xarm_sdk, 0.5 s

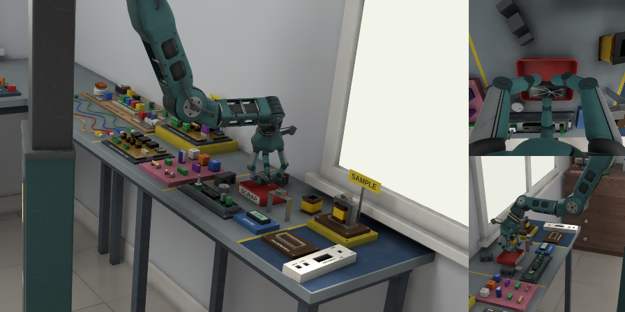R 516 171 867, 15 5 -99, -20 -98 -8, 31, tips 0 -19 149, 15 9 149, -30 17 153. Base. Camera -228 -1640 1622, 31 89 -34, 95 -30 10
arm.set_servo_cartesian([515.6, 171.2, 867.5, -175.3, -7.7, -12.5])
arm.set_gripper_position(177)
arm.move_thumb(0.0, -19.4, 149.4)
arm.move_index(15.1, 8.7, 148.6)
arm.move_middle(-29.7, 17.1, 153.3)
base.move(0.0, 0.0, 0.0)

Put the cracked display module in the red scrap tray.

arm.set_servo_cartesian([516.8, 172.2, 840.6, -175.3, -8.3, -12.5])
arm.set_gripper_position(91)
arm.move_thumb(0.0, -17.6, 148.8)
arm.move_index(13.4, 7.3, 148.0)
arm.move_middle(-12.6, 7.1, 147.2)
